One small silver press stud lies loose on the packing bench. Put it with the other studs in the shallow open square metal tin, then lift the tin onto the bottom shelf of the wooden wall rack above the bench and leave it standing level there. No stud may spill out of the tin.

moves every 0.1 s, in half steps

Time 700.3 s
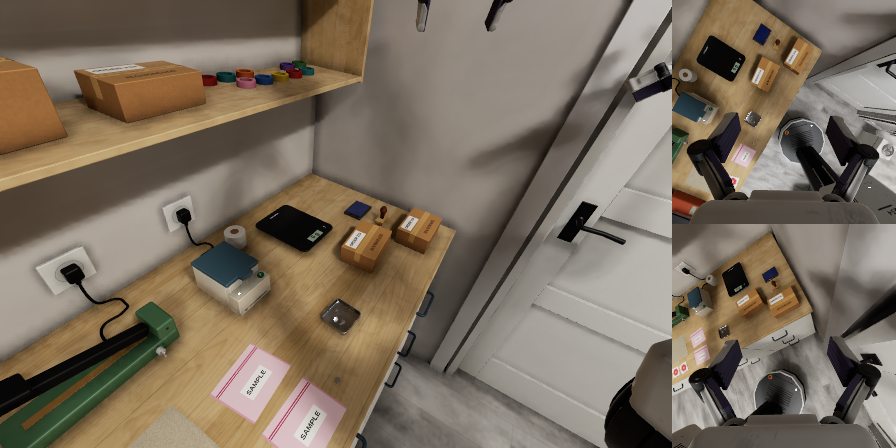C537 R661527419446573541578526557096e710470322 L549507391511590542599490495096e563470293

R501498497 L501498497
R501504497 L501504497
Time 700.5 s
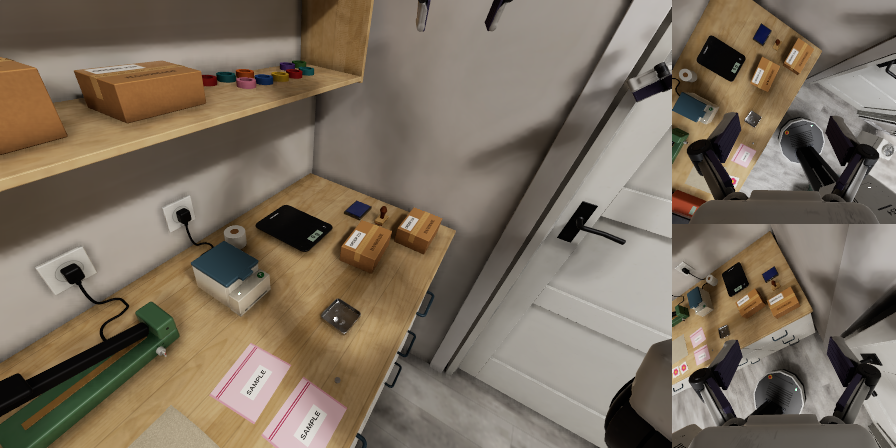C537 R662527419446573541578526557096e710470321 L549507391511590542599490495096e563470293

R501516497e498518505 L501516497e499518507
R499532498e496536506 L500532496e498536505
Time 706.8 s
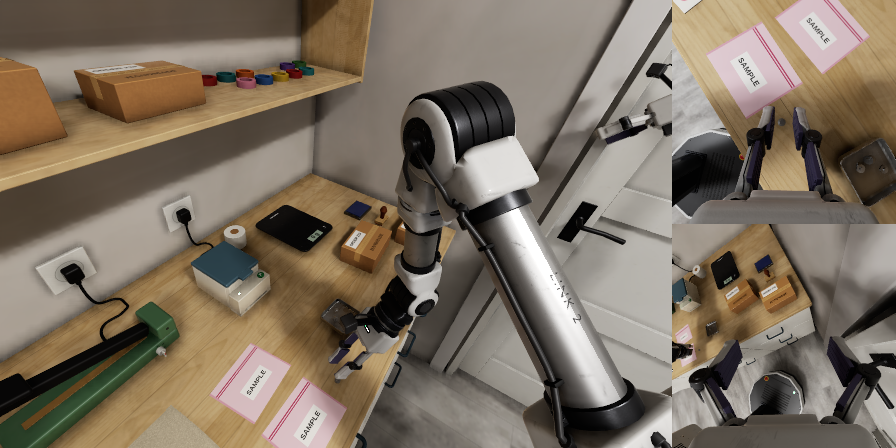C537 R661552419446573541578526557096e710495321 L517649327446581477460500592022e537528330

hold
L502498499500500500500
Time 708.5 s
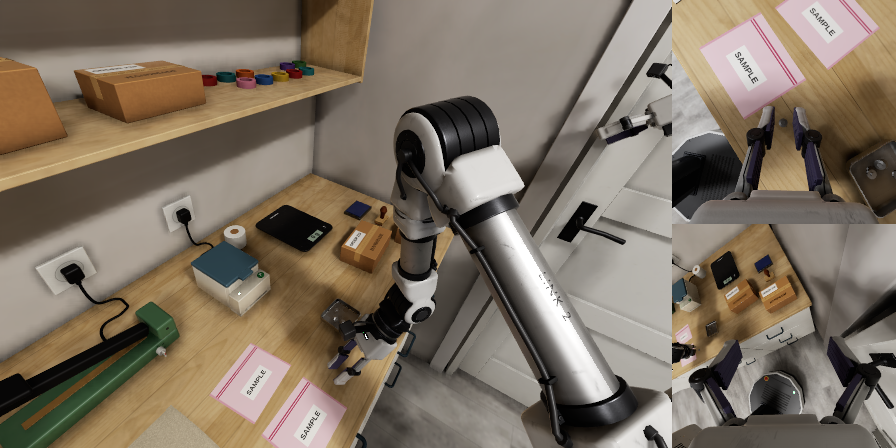C537 R661552419446573541578526557096e710495322 L517655326446581477461500592022e536534334

L501532497
L501516497
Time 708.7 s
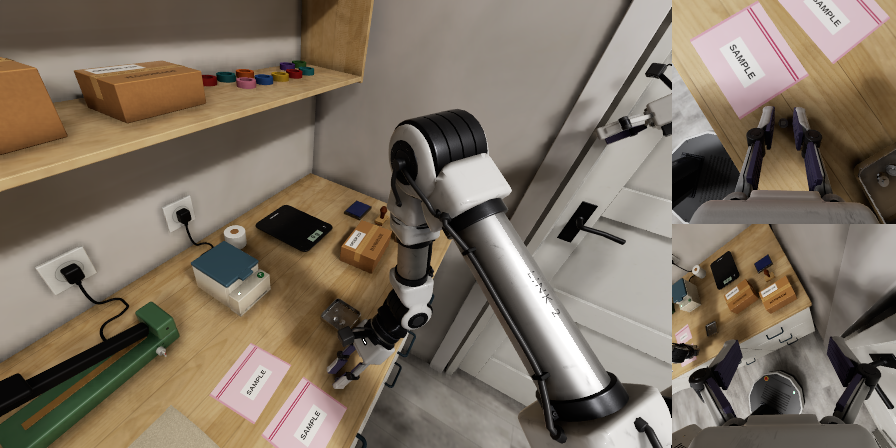C537 R661552419446573541578526557096e709495322 L517659326446581476461500592022e536538336

hold
hold
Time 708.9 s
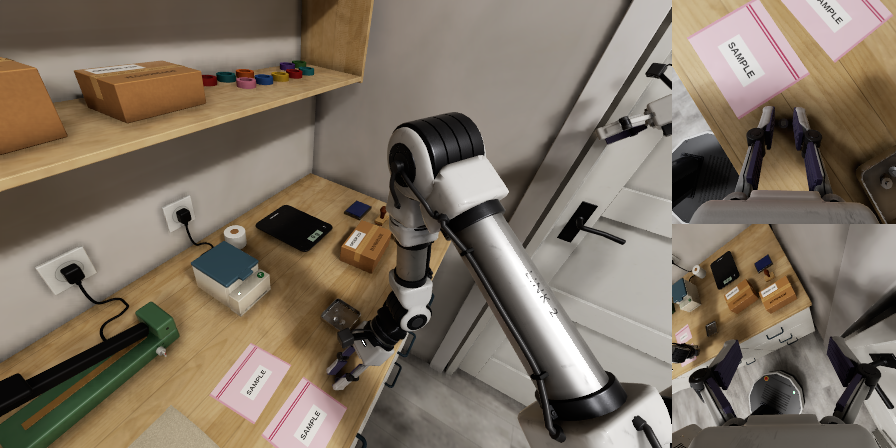C537 R661552419446573541578526557096e710495321 L517660326446581477461500592022e536538337

hold
L501500497500500500485
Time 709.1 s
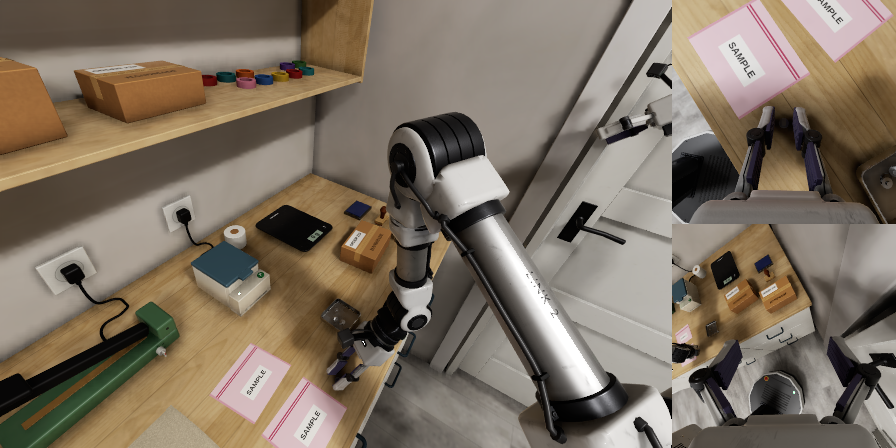C537 R661552419446573541578526557096e710495321 L517660326446581477461500592022e536538337

hold
hold
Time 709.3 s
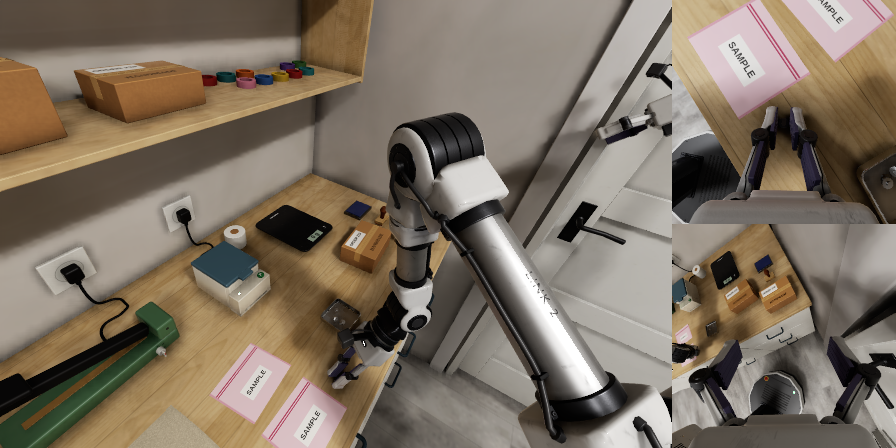C537 R661552419446573541578526557096e710495322 L517660326446581477461500592012e536538337

hold
hold
hold
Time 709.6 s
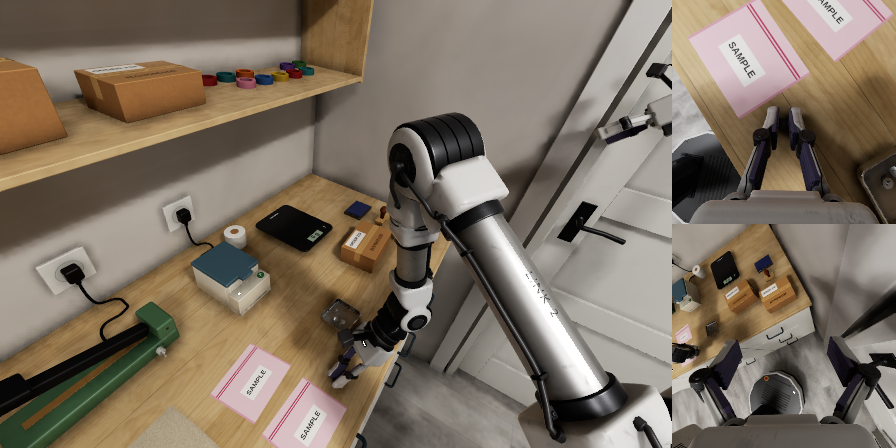C537 R661552419446573541578526557096e710495322 L517660326446581477461500592012e536538337

L500484500500506500500
L500468500501514502500
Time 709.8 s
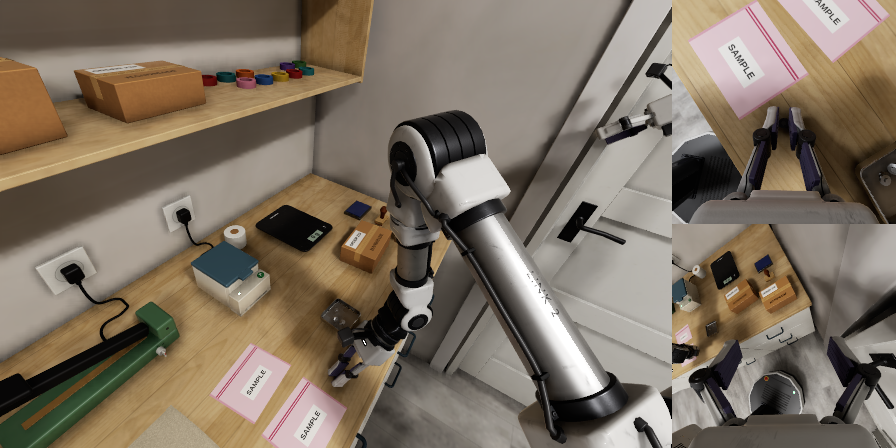C537 R661552419446573541578526557096e710495322 L517658326445581478463500593012e536537336

L501452502501524502500
L501444506502532504500
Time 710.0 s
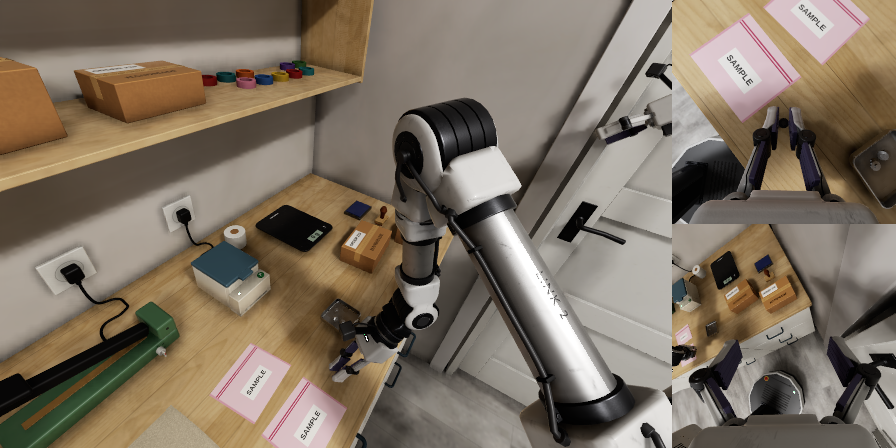C537 R661552419446573541578526557096e710495322 L517653327443580484472500596012e536533333

L502444519500536504500
L504452531501538506500
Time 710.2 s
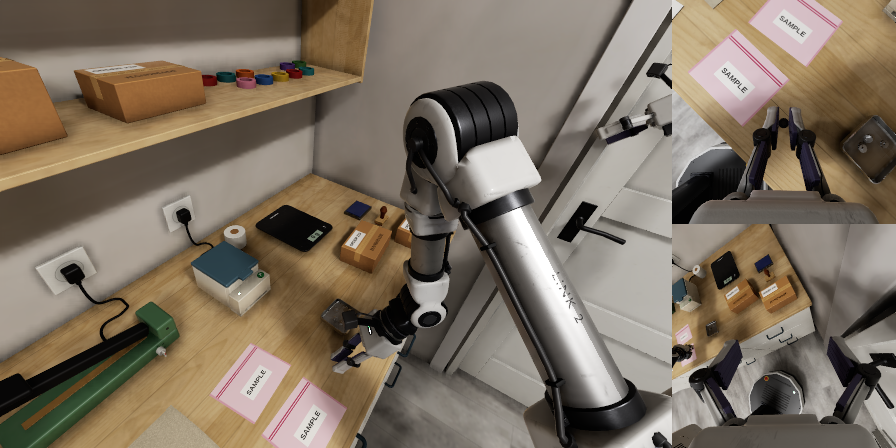C537 R661552419446573541578526557096e710495321 L518647329440580492485499599012e538528330

L506466546501538506500
L507476557500538504500
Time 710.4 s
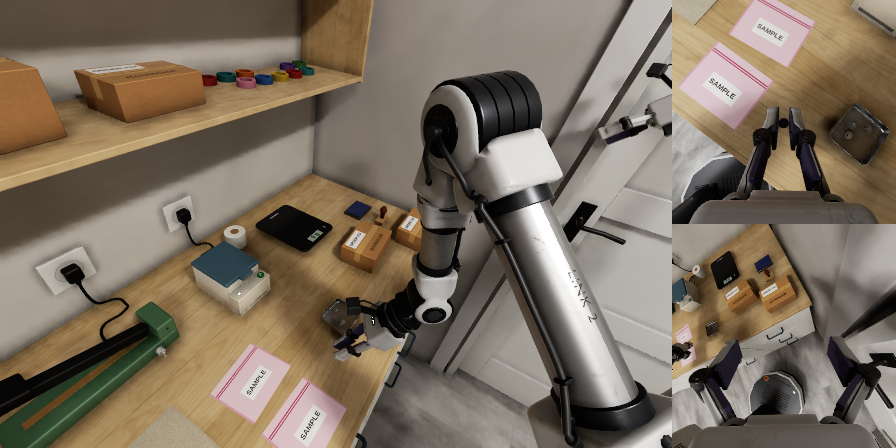C537 R661552419446573541578526557096e709495322 L518644334438578500498499600012e542524329

L508486569500540504500
L509494575502540504500
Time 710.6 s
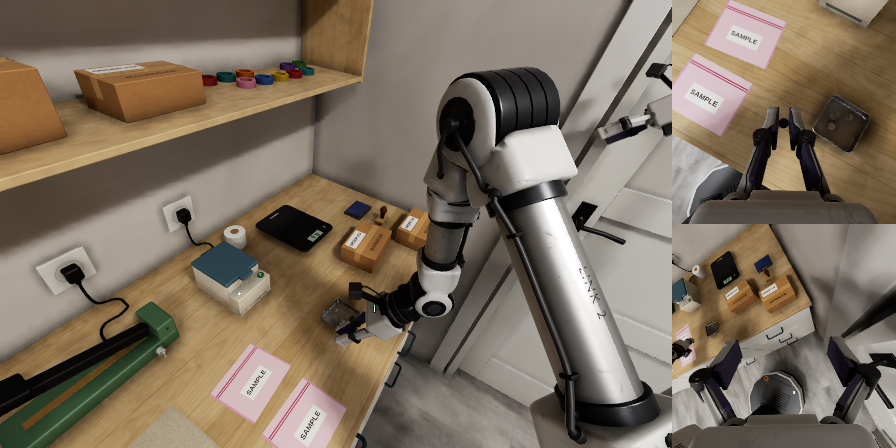C537 R661552419446573541578526557096e709495322 L519643340437577506509499600012e546523330

L510500577502540504500
L511500579502540504500
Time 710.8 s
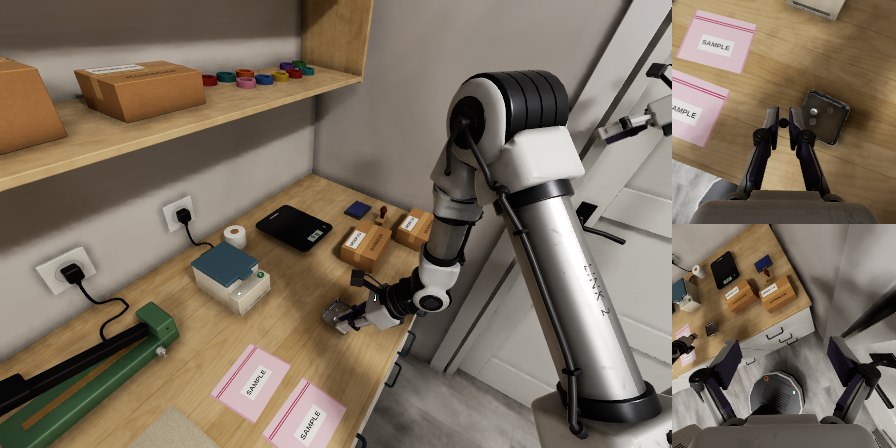C537 R661552419446573541578526557096e709495322 L520643350438576517526500597012e550523332

L509508575502540504500
L509514571504540503500
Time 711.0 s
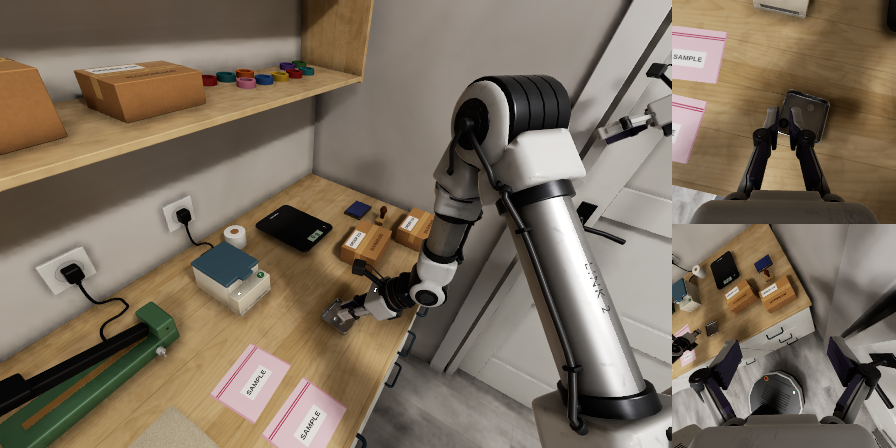C537 R662552419446573541578526557096e709495322 L521644356439575523536500593012e552525334

L509524560504536503500
L506528550502532504500
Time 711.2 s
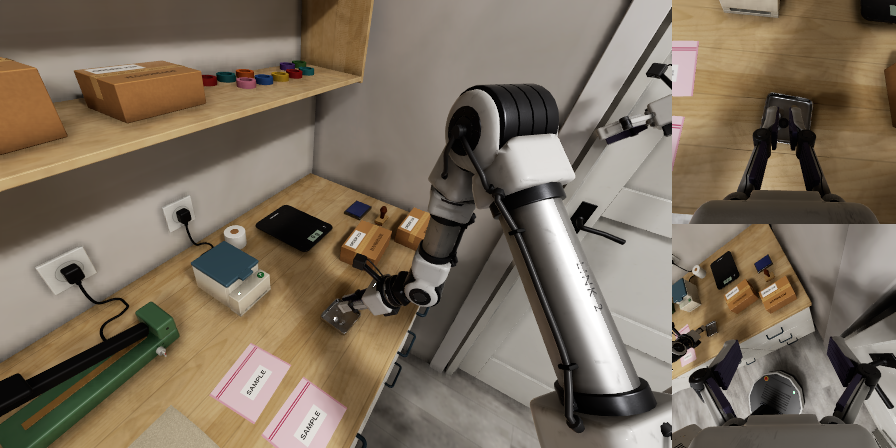C537 R661552419446573541578526557096e710495321 L522647364442574533550500587012e552527336

L505528533501524502500
L504522522503518501500
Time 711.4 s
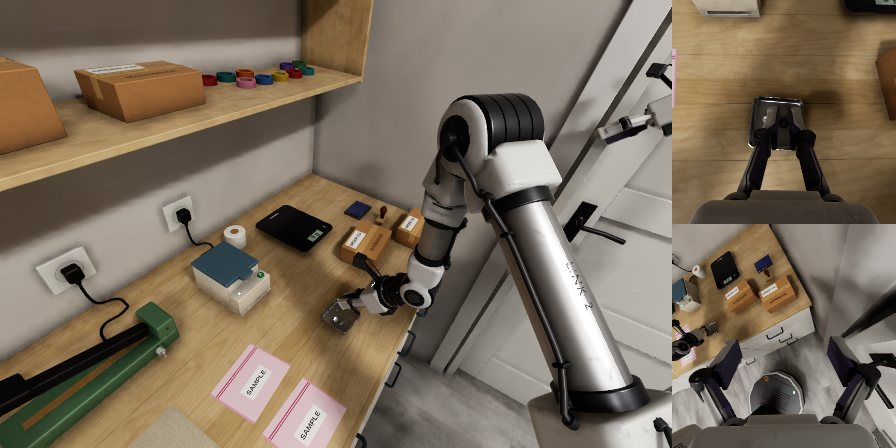C537 R661552419446573541578526557096e710495321 L522650367444574538557501582012e551531338

L502512508
hold
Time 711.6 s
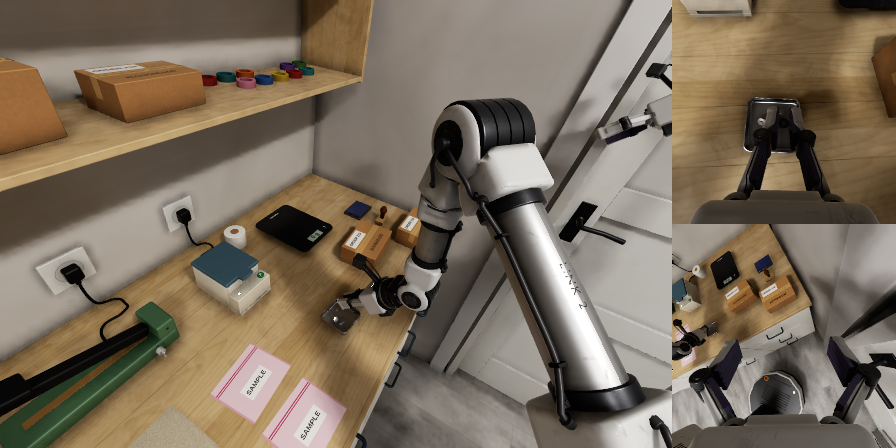C537 R661552419446573541578526557096e710495321 L522651368445573540559500581012e550532339

hold
L501500497500500500500
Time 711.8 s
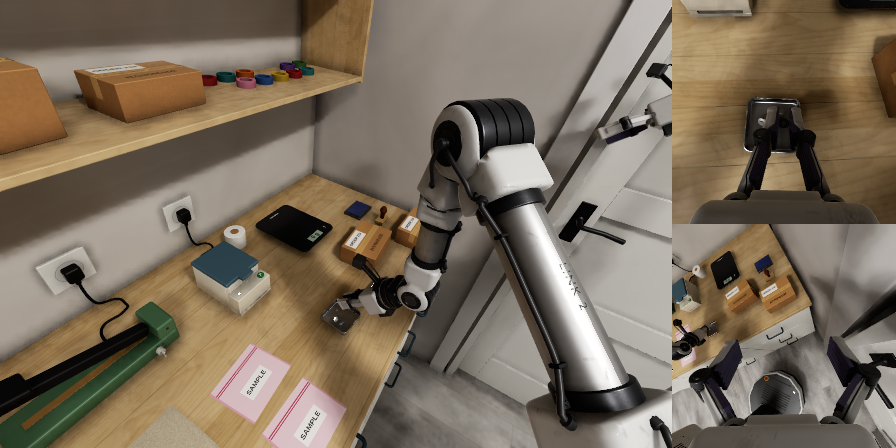C537 R661552419446573541578526557096e710495321 L522651368445573540559500581012e550532339

hold
hold
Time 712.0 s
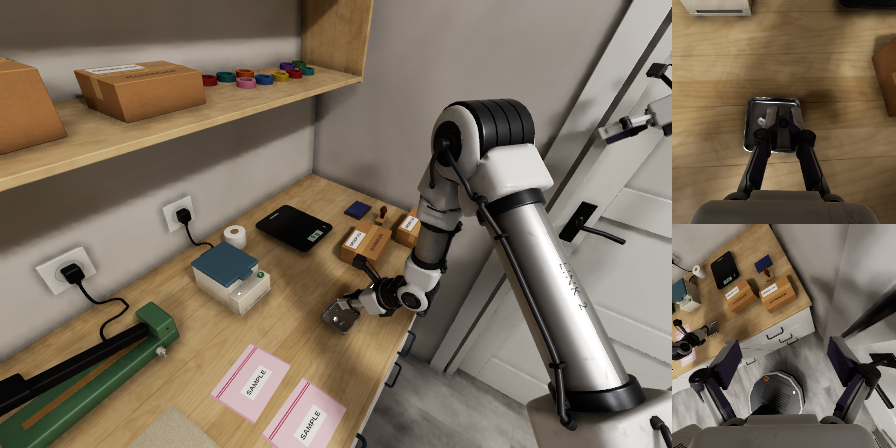C537 R661552419446573541578526557096e710495321 L522651368445574540559500581012e550533339

L498516496
L498532496501502502500
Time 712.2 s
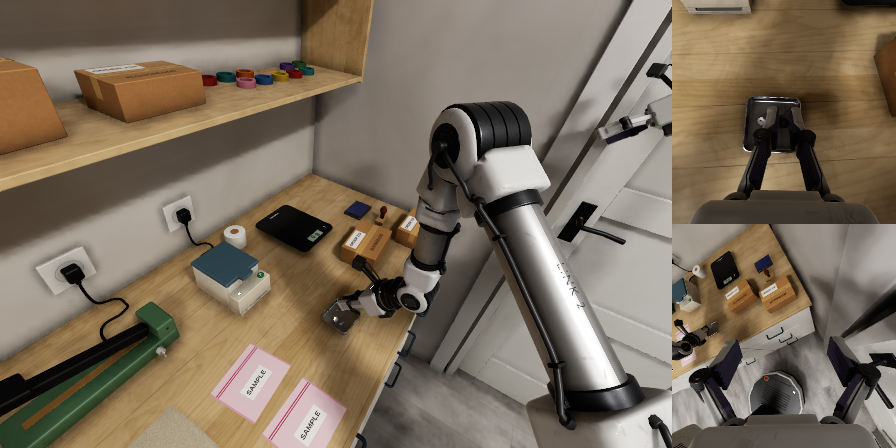C537 R662552419446573541578526557096e710495322 L522653368445574540559500581012e549533340

L498538496
L499530498
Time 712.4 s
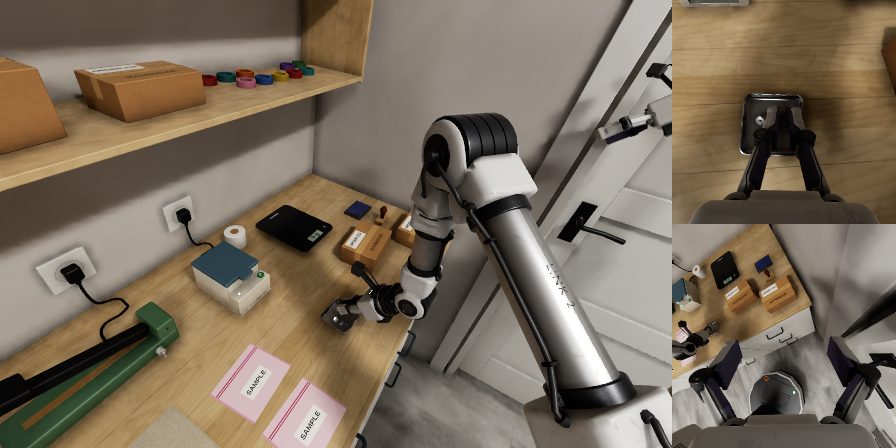C537 R661552419446573541578526557096e710495321 L522656368445573541559500580012e549538342

L501518497
L501506497
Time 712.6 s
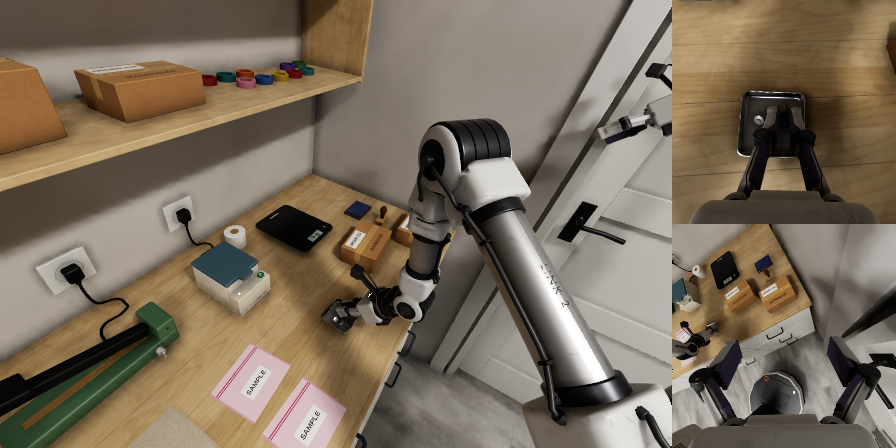C537 R661552419446573541578526557096e710495321 L522659368445573541559500580012e548540344

hold
hold
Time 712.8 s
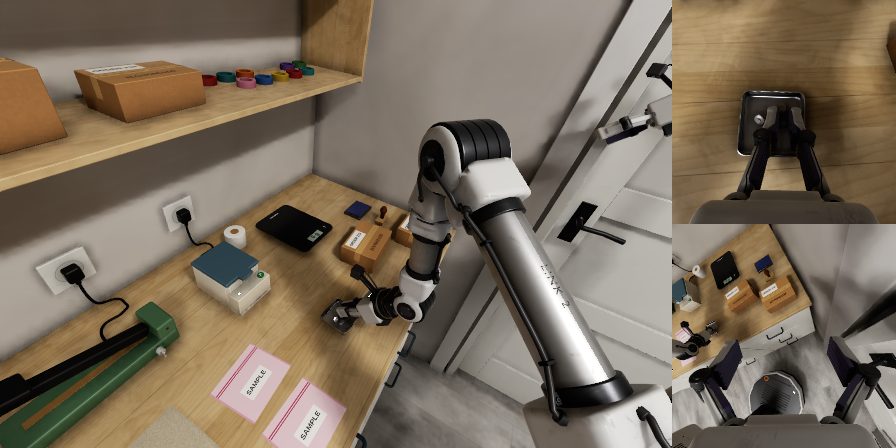C537 R661552419446573541578526557096e710495321 L522659368445573541560500580012e548540344

hold
L499498498500500500510
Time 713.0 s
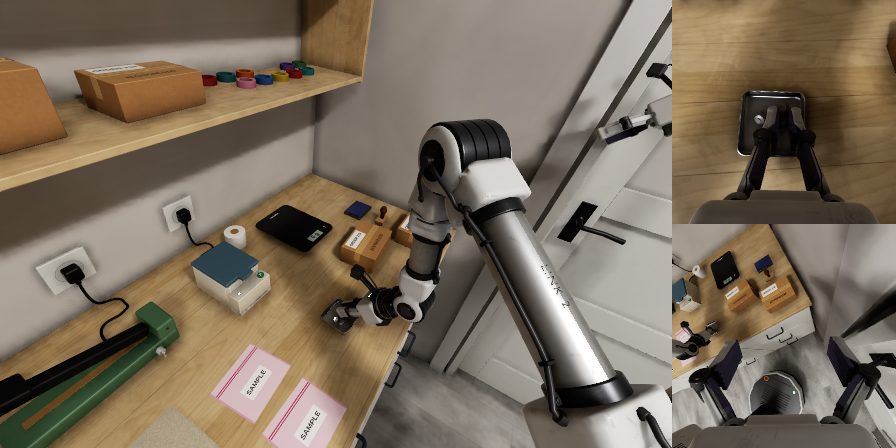C537 R661552419446573541578526557096e710495321 L522659368445573541560500580012e548540344

L499494498500500500506
L501486497
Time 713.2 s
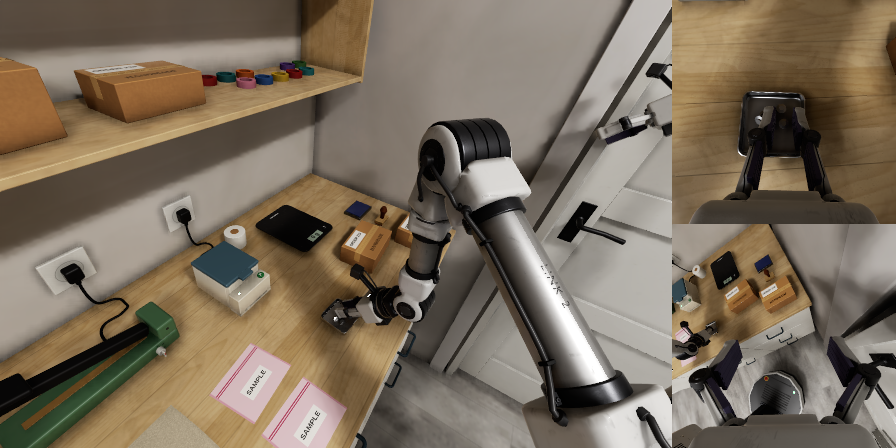C537 R661552419446573541578526557096e710495321 L522658368445573541560500580020e548540343

L501478497
L498472496
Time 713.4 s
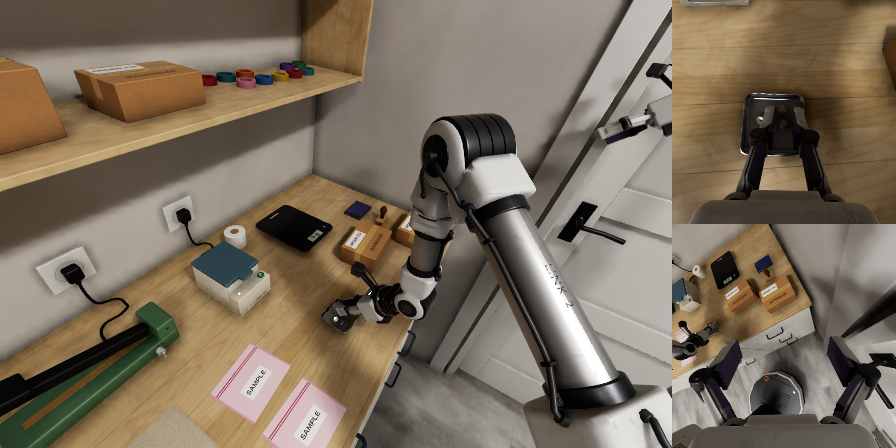C537 R661552419446573541578526557096e710495321 L522656368445573541560500580018e548538342

L494472496500500500540
L487484495500500500540
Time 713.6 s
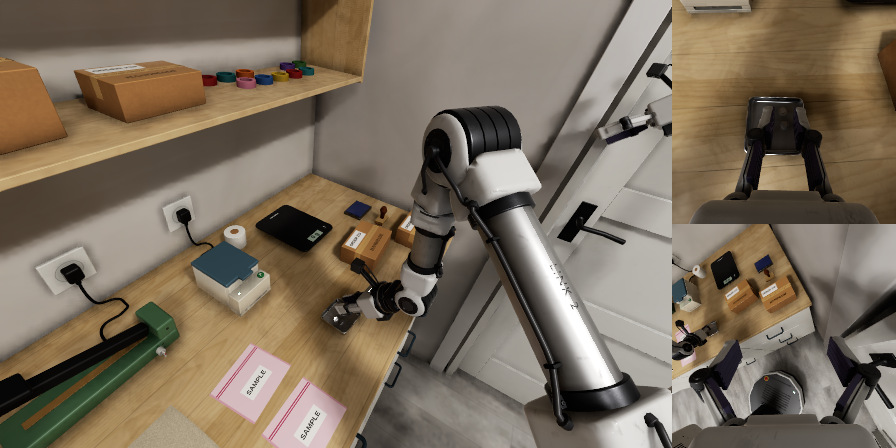C537 R662552419446573541578526557096e710495321 L521653368445573541560500580031e547535340

L480496494500500500540
L481508493500500500540
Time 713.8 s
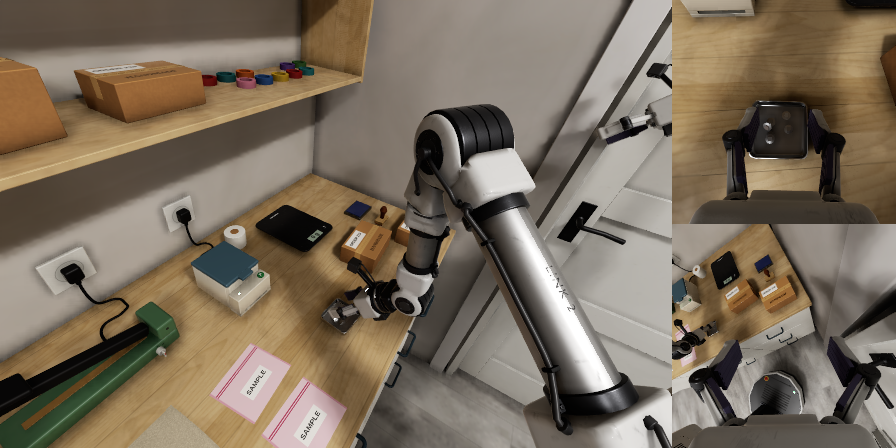C537 R662552419446573541578526557096e710495321 L519653367445573541560500580058e544535339

L487514495500500500538
L494512496
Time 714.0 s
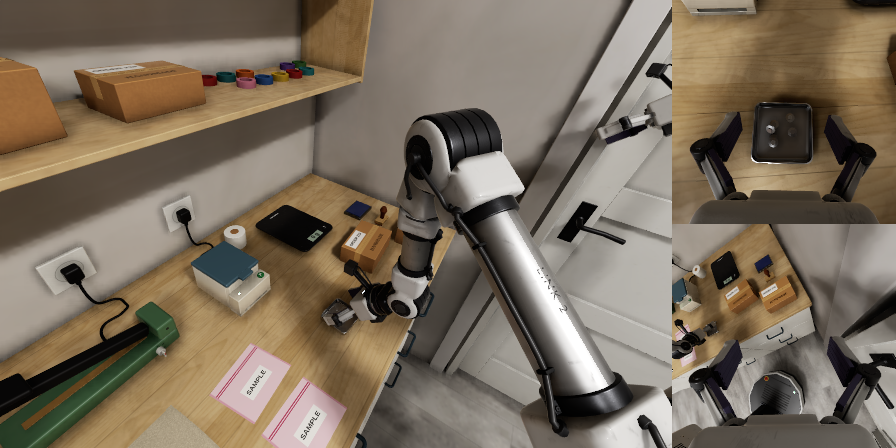C537 R661552419446573541578526557096e710495322 L518655367445573540560500580096e542536339

hold
hold
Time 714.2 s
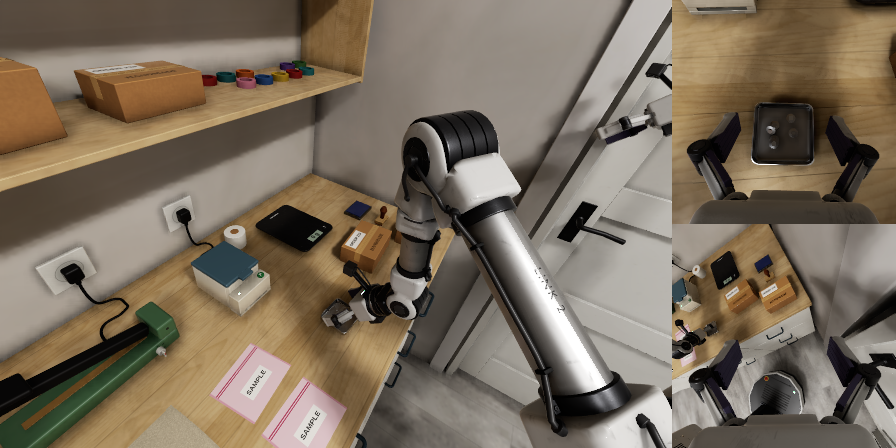C537 R661552419446573541578526557096e710495321 L518655367445573541560500580096e541537339

hold
hold
hold
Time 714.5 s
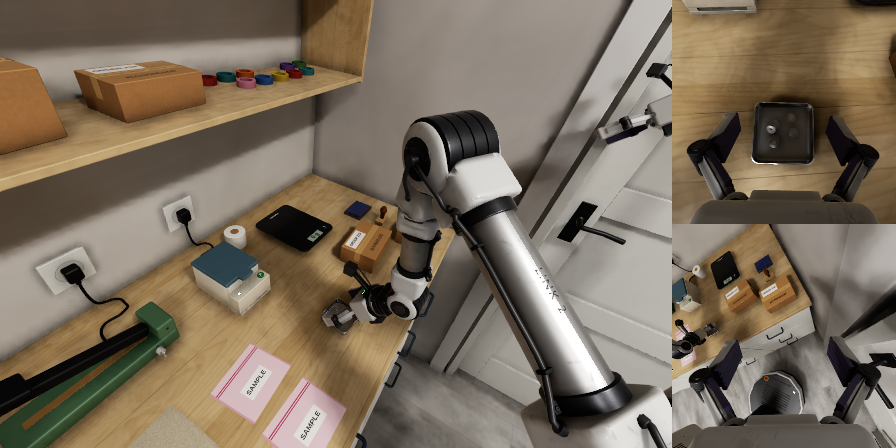C537 R661552419446573541578526557096e710495321 L518655367445573541560500580096e541537339

L505508497
L508516494
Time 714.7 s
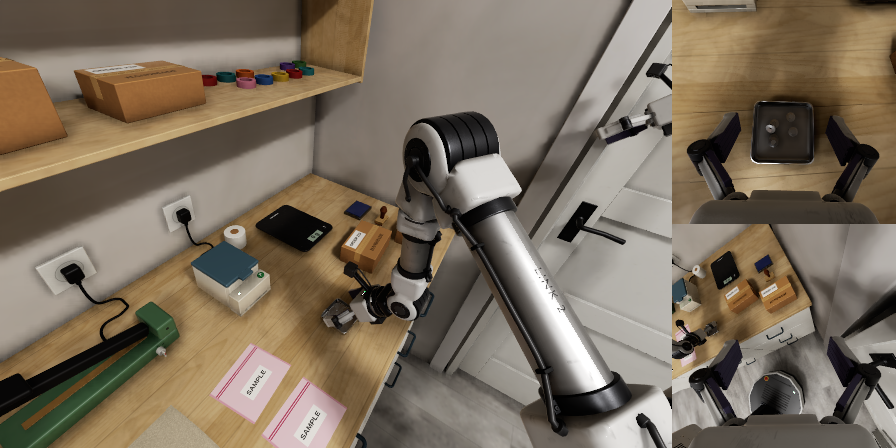C537 R661552419446573541578526557096e710495321 L518656367445573541560500580096e541538339

L506524495
L503524496
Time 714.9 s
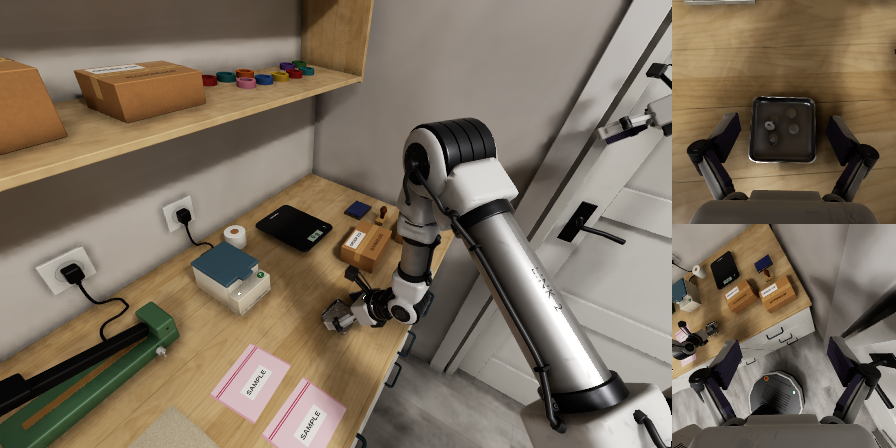C537 R662552419446573541578526557096e710495321 L519659367445573540560500580096e542540341

L501518497
L501510497
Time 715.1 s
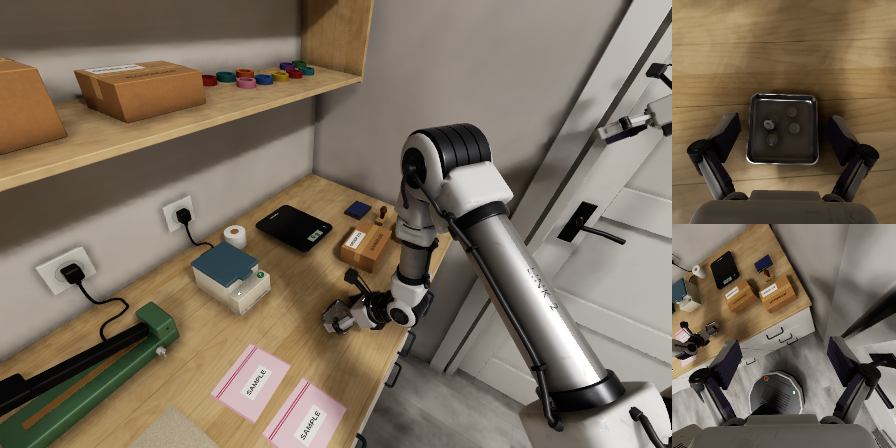C537 R661552419446573541578526557096e710495321 L519661366445573540560500580096e542542342

hold
hold
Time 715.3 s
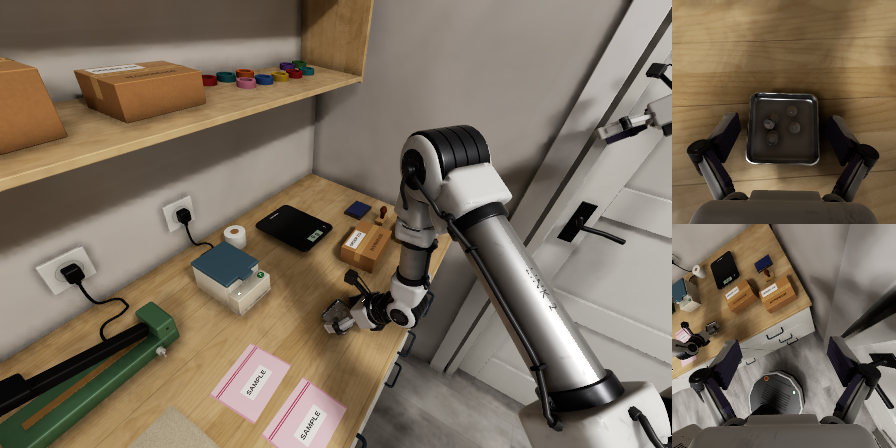C537 R661552419446573541578526557096e710495321 L519661366445573541560500580096e542543343

hold
L500500500500498500478
hold
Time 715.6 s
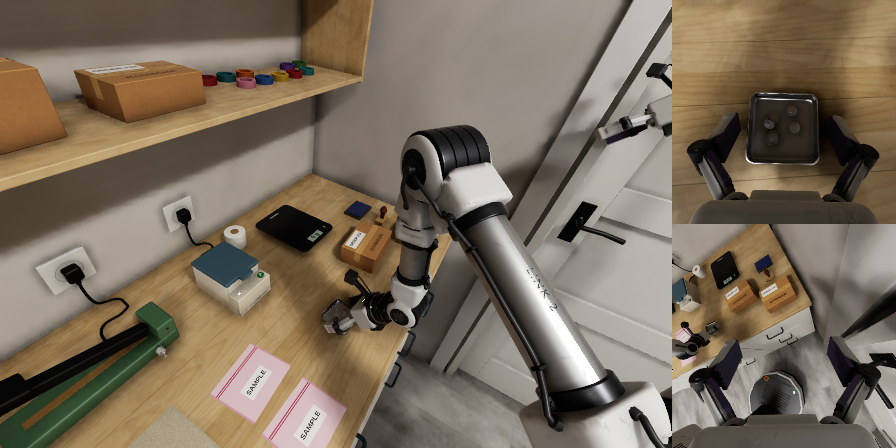C537 R661552419446573541578526557096e710495321 L519661366445573540560500580096e542543343

hold
hold
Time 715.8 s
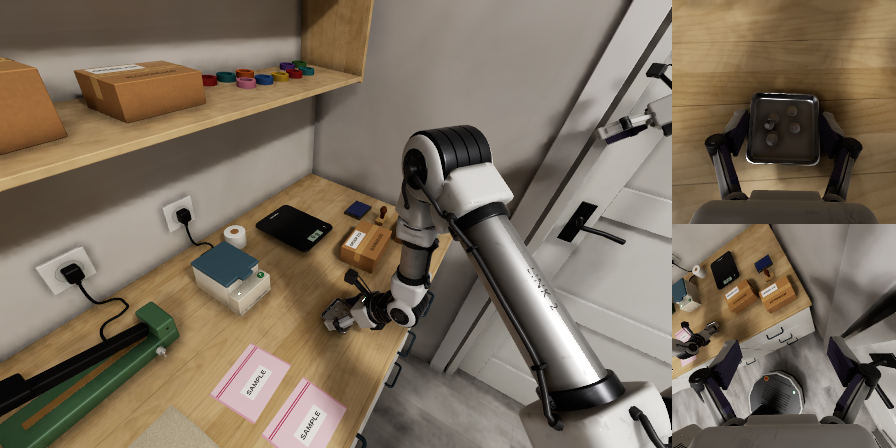C537 R661552419446573541578526557096e710495321 L519661367445573540559500581079e543543343

hold
hold
L501500497500500500492
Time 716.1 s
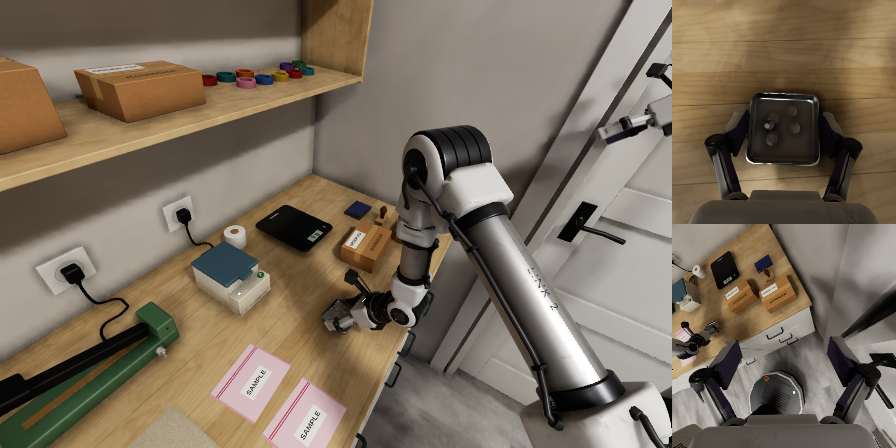C537 R661552419446573541578526557096e710495321 L519661367445573540559500581080e543543343

hold
hold
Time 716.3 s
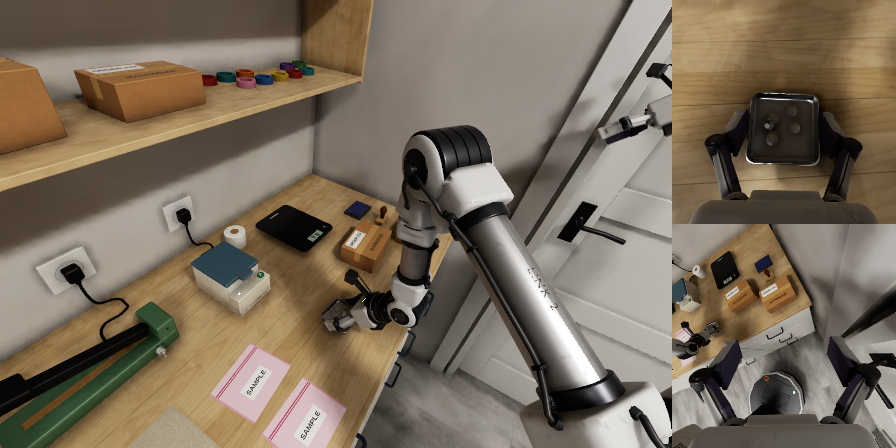C537 R661552419446573541578526557096e710495321 L519661367445573540559500581079e543543343

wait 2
R501496497 L499496498
R501486497e498490505 L499488498e496490500
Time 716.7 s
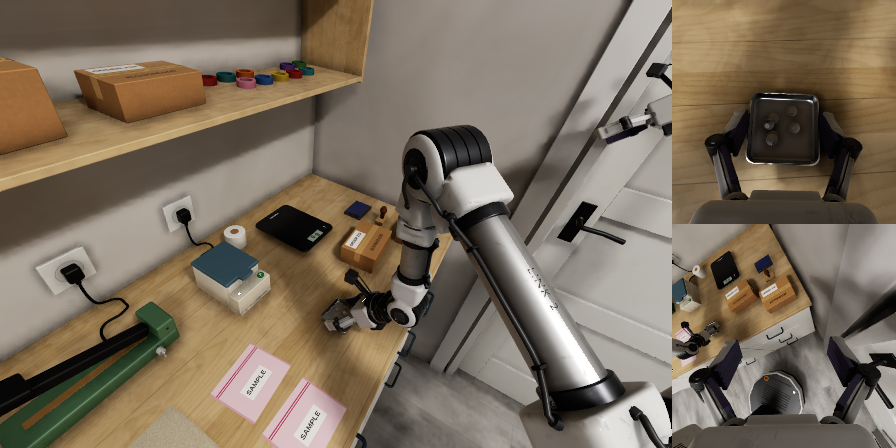C537 R661552419446573541578526557096e710495321 L519661367445573540559500581079e543543343

R501474497e498476505 L499474498e496478500
R500460496e496462506 L501460497e498464501
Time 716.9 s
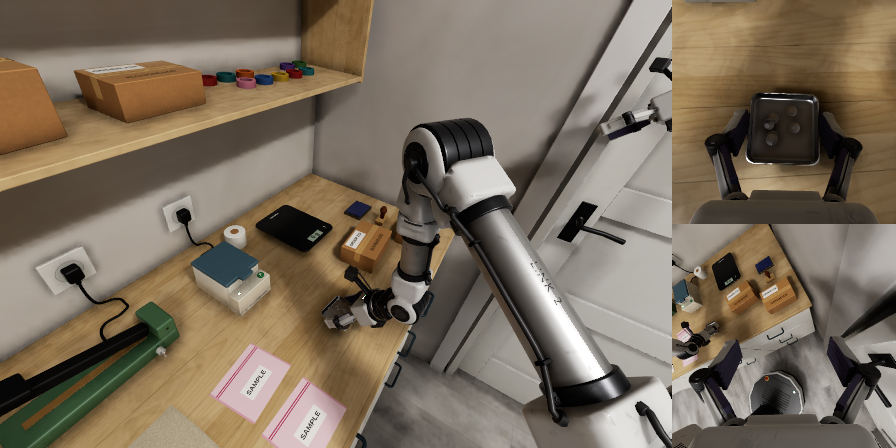C537 R661549419446573541578526557096e710493321 L519658367445573540559500581079e542541343

R500450496e496458506 L501450497e499454498
R501444497e495456504 L501444497e500448496
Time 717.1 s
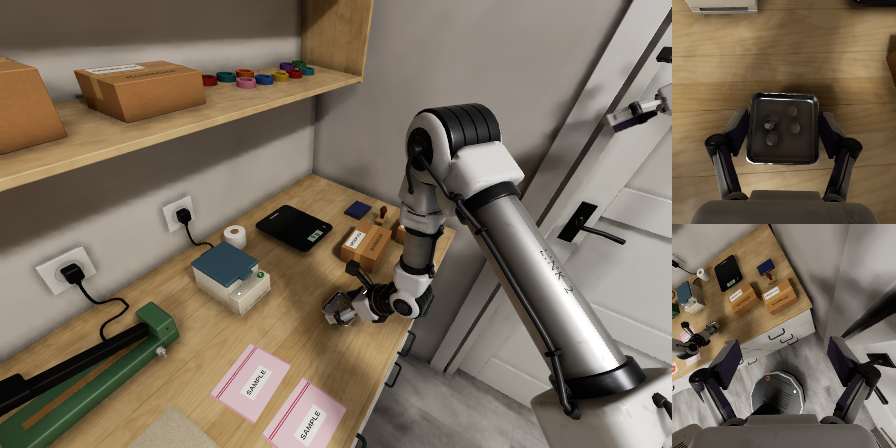C537 R661543419446573541578526557096e709488321 L519653367445573540559500581079e542536342

R501448497e496458506 L501448497e499450498
R501454497e496458506 L501454497e500456500
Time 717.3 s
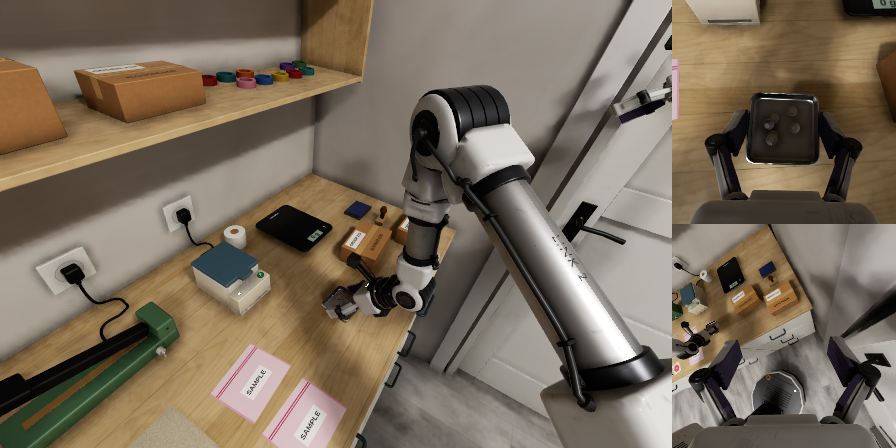C537 R661538419446573541578526557096e709484321 L519647366445573540559500581079e542530342

R501456497e497458508 L502456499e500460500
R501456497e497458508 L502454499e500458500
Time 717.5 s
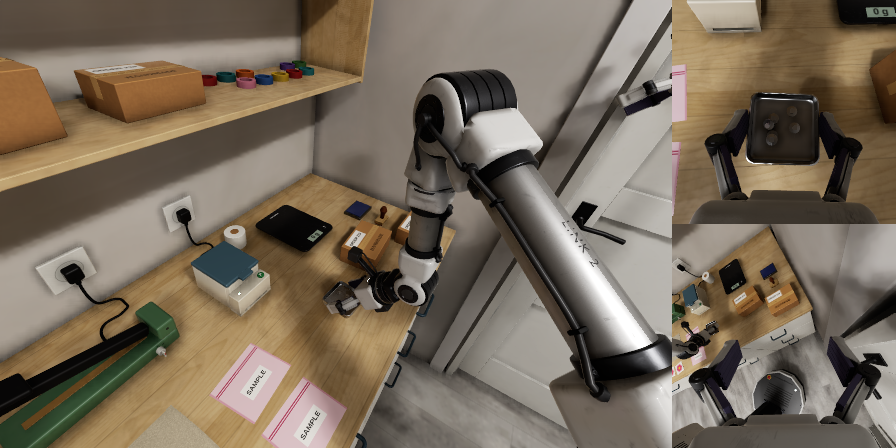C537 R661534419446573541578526557096e709479321 L519643367445573540559500581079e543526342

R501458497e497458508 L501456497e499460503
R501454497e497458508 L501454497e498458501
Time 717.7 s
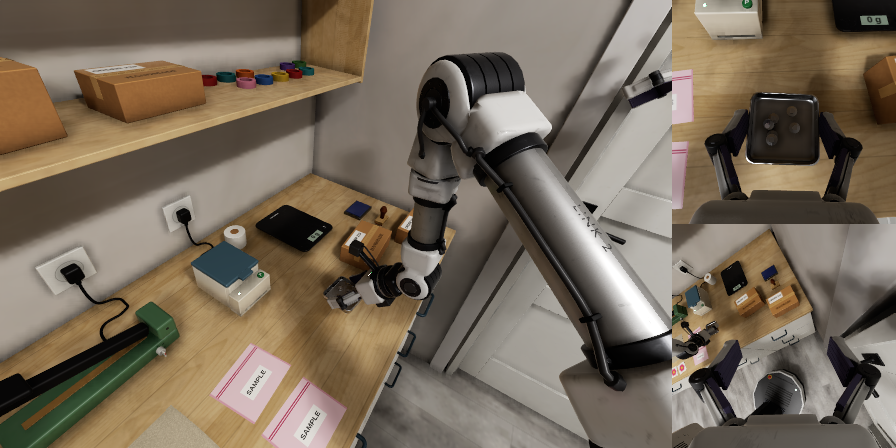C537 R661531419446573541578526557096e709475321 L519640366445573540559500581079e543521342

R501452497e497458508 L501454497e498458501
R501454497e496458506 L501456497e498458501
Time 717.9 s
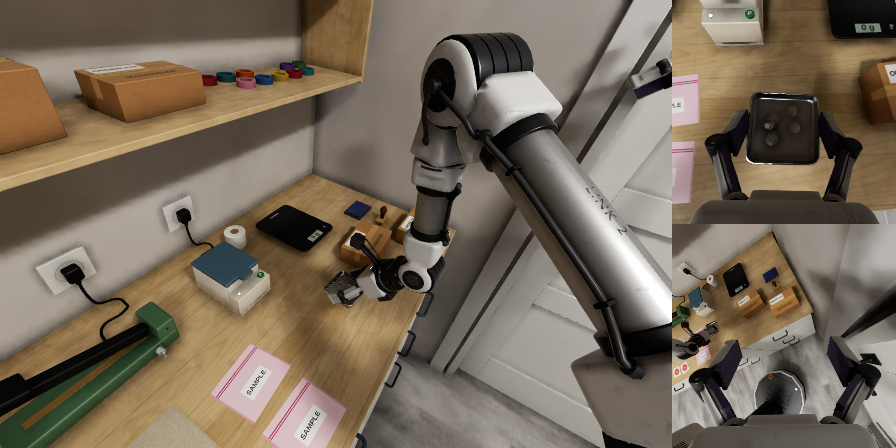C537 R661525419446573541578526557096e709470321 L519634366445573540559500581079e543517342

R501460497e497460508 L501460497e499462503
R501460497e497460508 L500458500e499462503
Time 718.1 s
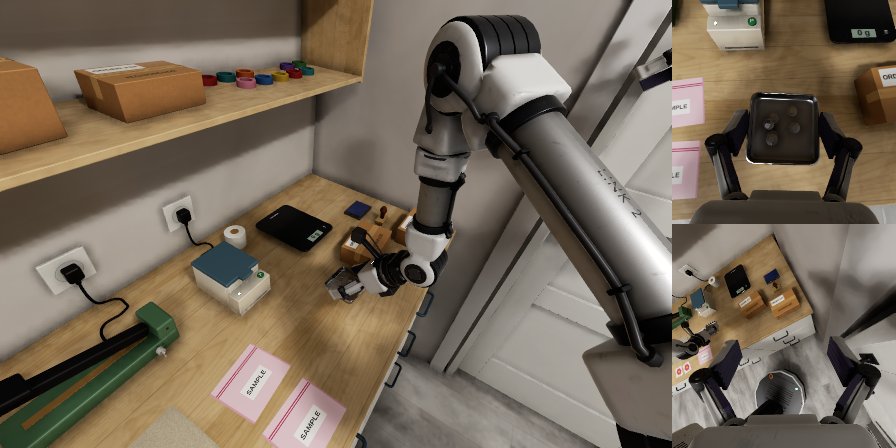C537 R661521419446573541578526557096e709466321 L519630366445573540559500581079e542513342

R501458497e497458508 L500456500e499460503
R501456497e497458508 L501456497e499460503
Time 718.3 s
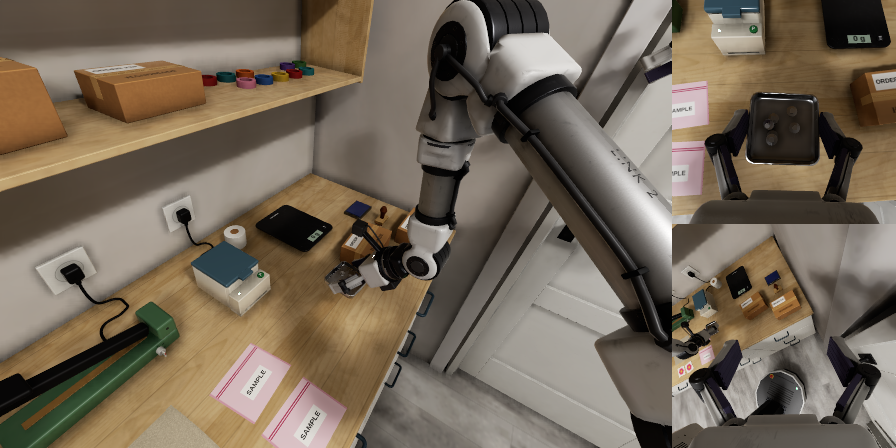C537 R661516419446573541578526557096e709462321 L519625367445573540559500581079e543508342

R500462496e497458508 L501462497e498466505
R500474496e498466510 L501474497e499478507
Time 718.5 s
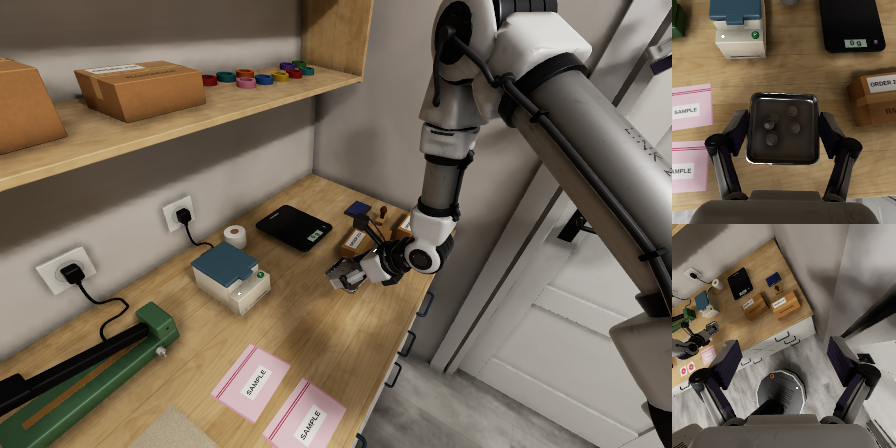C537 R661513419446573541578526557096e709457321 L519622367445573540559500581079e542504342

hold
hold
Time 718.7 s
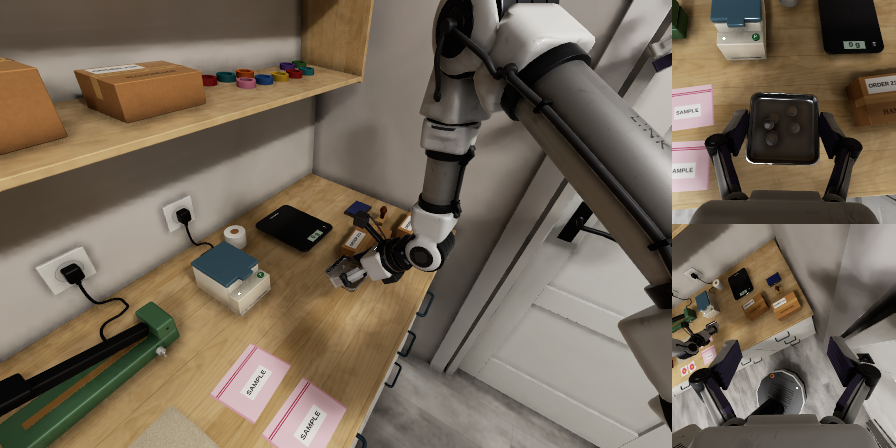C537 R661512419446573541578526557096e710454321 L519621366445573540559500581079e542503343

R502498499
hold
